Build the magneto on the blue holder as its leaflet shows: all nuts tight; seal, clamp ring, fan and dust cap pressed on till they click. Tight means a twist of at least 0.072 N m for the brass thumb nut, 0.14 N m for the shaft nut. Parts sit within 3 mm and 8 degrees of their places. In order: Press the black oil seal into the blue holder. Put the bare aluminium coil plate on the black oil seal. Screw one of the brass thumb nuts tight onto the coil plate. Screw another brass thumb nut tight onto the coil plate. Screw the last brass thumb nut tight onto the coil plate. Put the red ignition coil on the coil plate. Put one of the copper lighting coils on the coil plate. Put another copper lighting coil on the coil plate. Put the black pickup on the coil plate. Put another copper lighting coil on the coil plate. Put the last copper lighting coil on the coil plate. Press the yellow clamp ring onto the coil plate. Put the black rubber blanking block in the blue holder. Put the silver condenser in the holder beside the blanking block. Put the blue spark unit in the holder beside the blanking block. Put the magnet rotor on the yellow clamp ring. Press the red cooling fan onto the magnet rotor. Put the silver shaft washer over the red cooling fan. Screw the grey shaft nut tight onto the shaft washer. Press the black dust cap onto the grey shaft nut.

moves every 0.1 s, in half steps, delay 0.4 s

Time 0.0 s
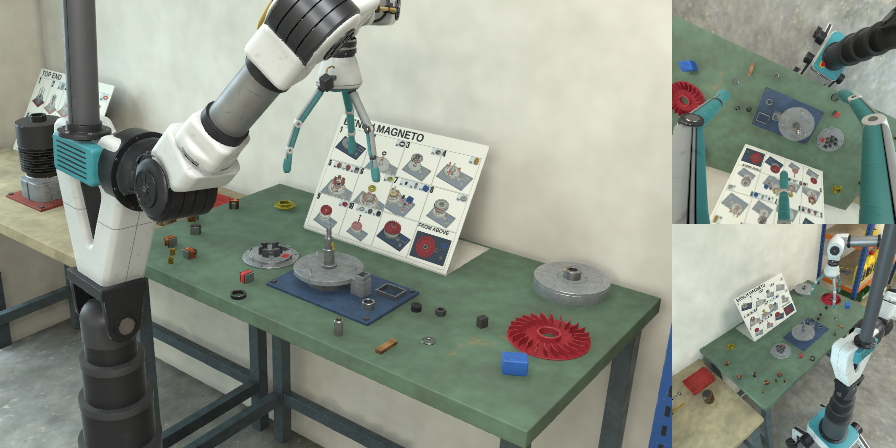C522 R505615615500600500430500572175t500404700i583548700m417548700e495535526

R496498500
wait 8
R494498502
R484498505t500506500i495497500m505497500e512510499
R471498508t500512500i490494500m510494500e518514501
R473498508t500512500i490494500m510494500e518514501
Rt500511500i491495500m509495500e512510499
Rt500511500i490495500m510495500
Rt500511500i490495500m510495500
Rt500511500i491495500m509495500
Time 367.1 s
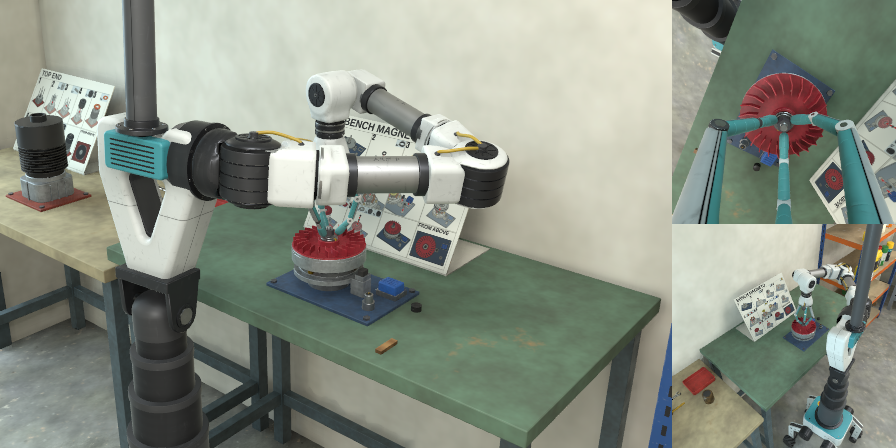C522 R500662646500600500544500590024t500482699i516509699m484509699e563610588

R496498500500482500500
hold
hold
hold
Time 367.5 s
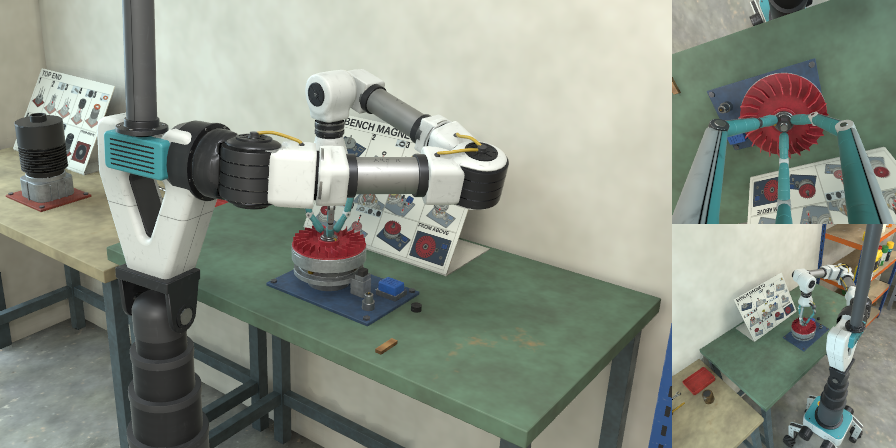C522 R500661646500600500488500599024t500482699i516509699m484509699e563611589

R498498498500506500500t500504500i497498500m504498500
R498498498500516500500
R498498500500540500500i497498500m504498500
R496498500500566498500t500504501i497498501m504497500
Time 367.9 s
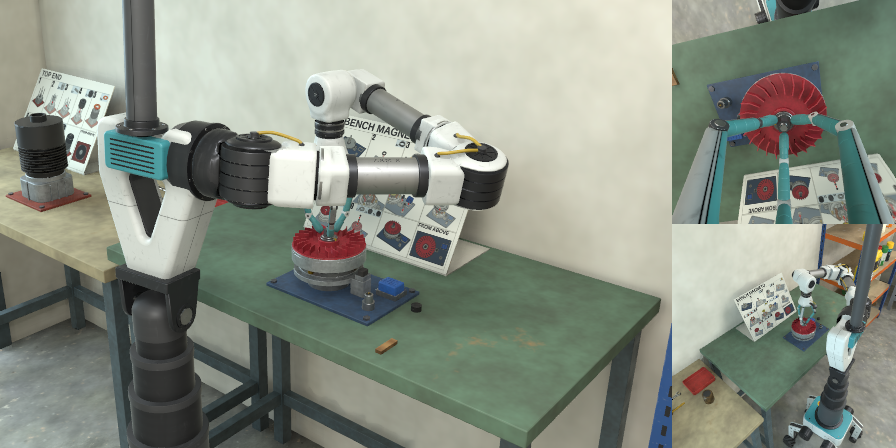C522 R500661646500600500483500599024t500482699i516509699m484509699e563611589

R496498500500598498500t500499501i496498501m500499500e503494490
R496498500500622500500t500501499i499500499m502498499
R496498500502638500500t500505497i493497496m508495496
R498498500502644500500t500511496i488494494m514491494e503492482
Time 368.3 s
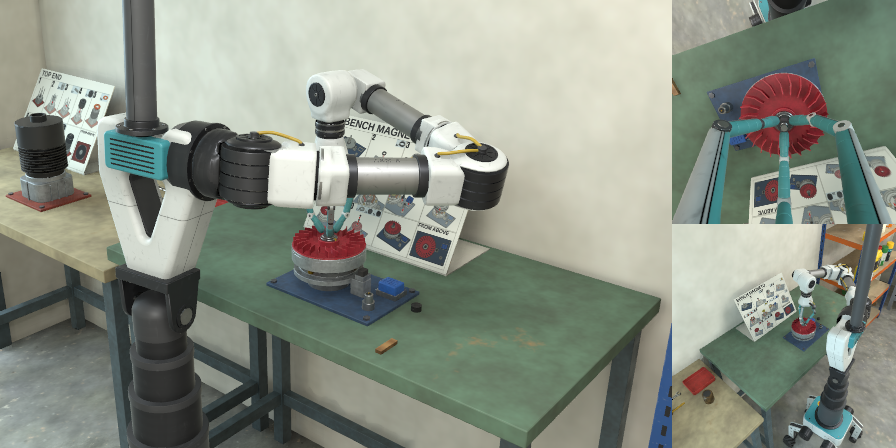C522 R500661646500600500503500600017t500485699i514508699m488508700e563611589

R496498500500646500500t500513496i485493494m516489493
R496498500500646500500
R496498500500646500500e503492486
R498496500502646500500t500511496
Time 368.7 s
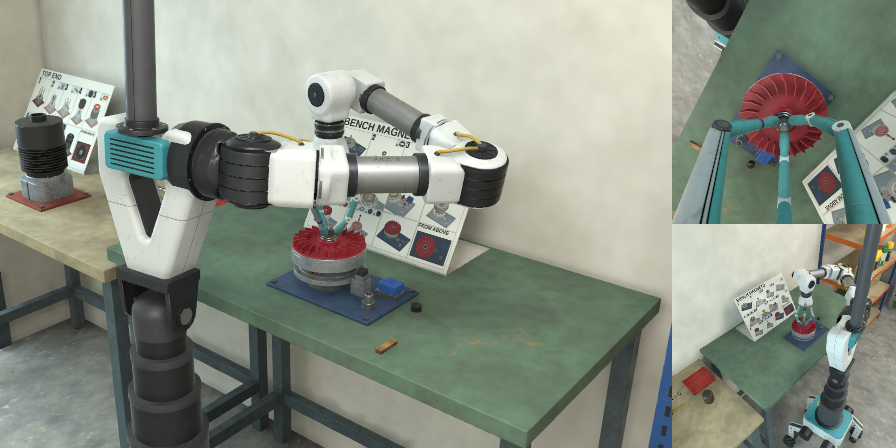C522 R500662646500600500571500571015t500485699i513506699m489507699e563610589

R498496500502646500500
R498498500500646500500
R496498500500646500500e501490488
R496496500500646500500
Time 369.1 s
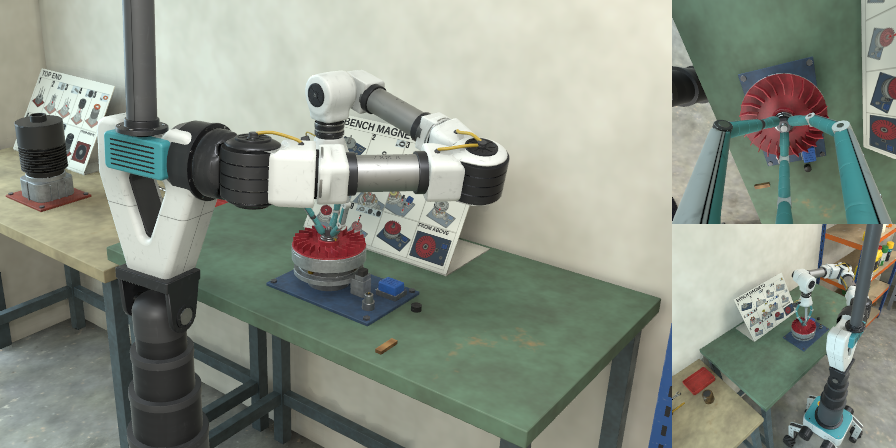C522 R500662646500600500600500503014t500486699i512506699m489507699e563609588

R496496500500646498500
R498496500500646500500
R498496500500646500500
R498496500500646500500e501492488
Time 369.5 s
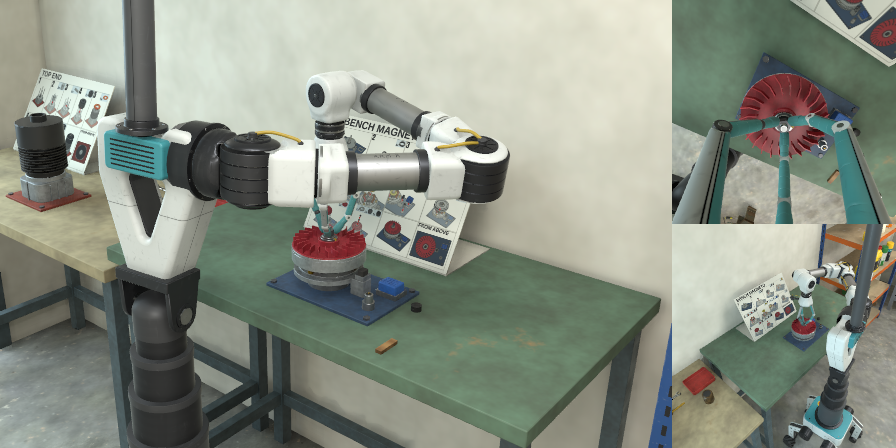C522 R500662646500600500568500427014t500486699i512507699m489507699e563607588

R496498500500646498500
R496498500500646498500i486493495m514489494
R496496500500646498500e503488488
R498496500502646500500
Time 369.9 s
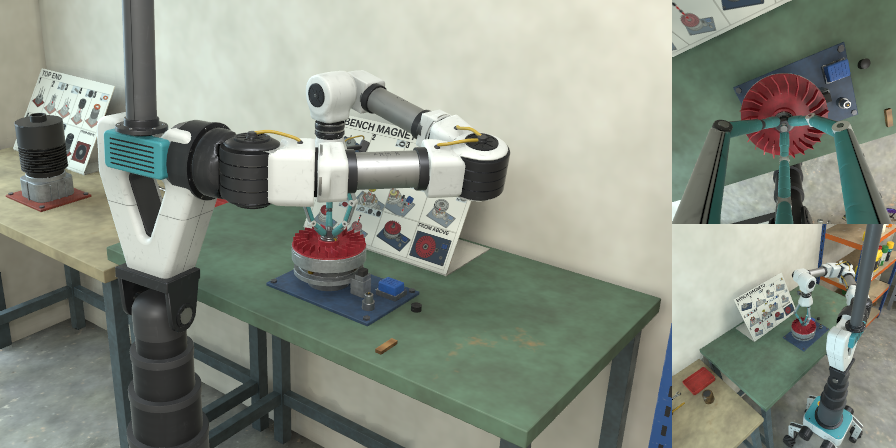C522 R500662646500600500478500402014t500486699i512507699m489507699e563606587

R498496500502646500500
R498496500500646500500
R498496500500646500500
R496498500500638500500e501492490
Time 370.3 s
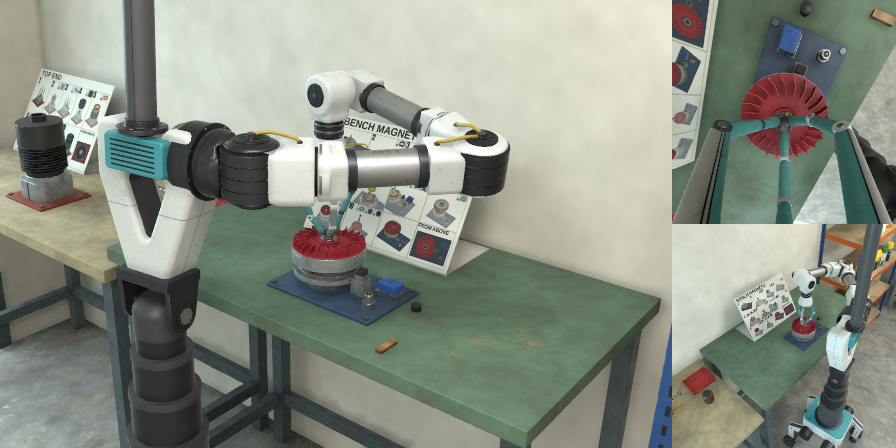C522 R500662646500600500412500453014t500487698i512507699m489507699e563604587

R496496500500598500500
R496496500500552500500
hold
hold
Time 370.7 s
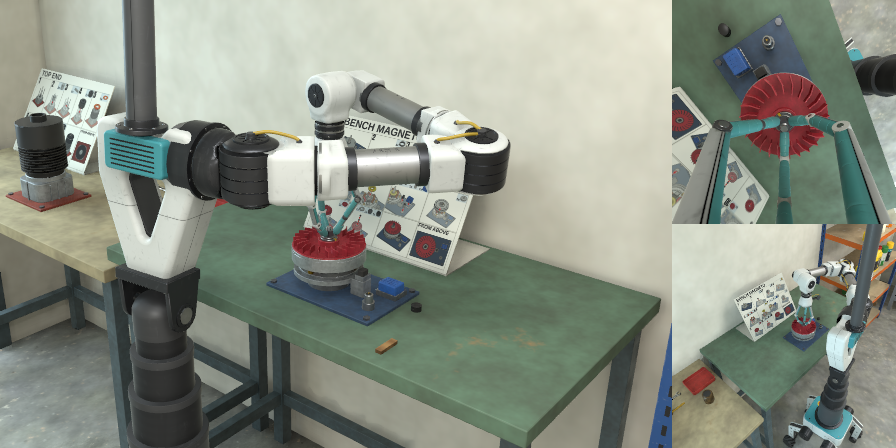C522 R500662646500600500406500535014t500486698i512507699m489507699e563603587

hold
hold
hold
hold
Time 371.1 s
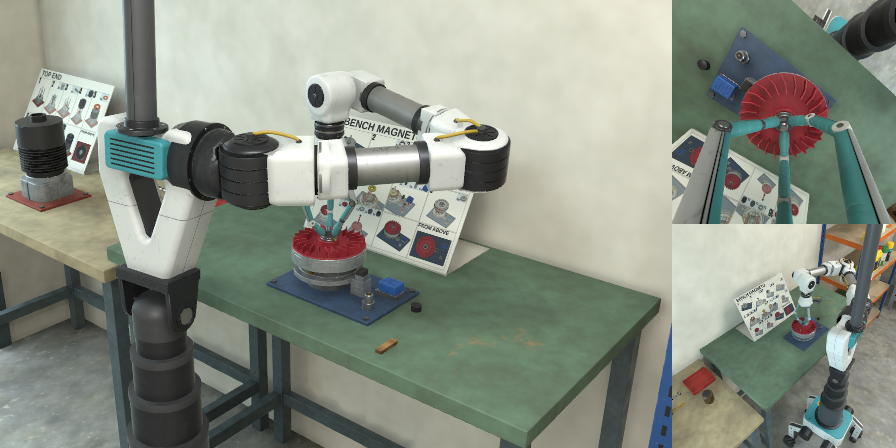C522 R500662646500600500416500555014t500486699i512507699m489507699e563602587

Ri485494495m514488494
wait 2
R498494500500490500500t500506498i493497497m508494497
R498494500500474500500t500501500i501500500m501501500
R498496500500436500500t500499500m500501500
R496496500500398500500t500498500i502500500m499501500
R496498500500372498500t500498500m499501500e500504494
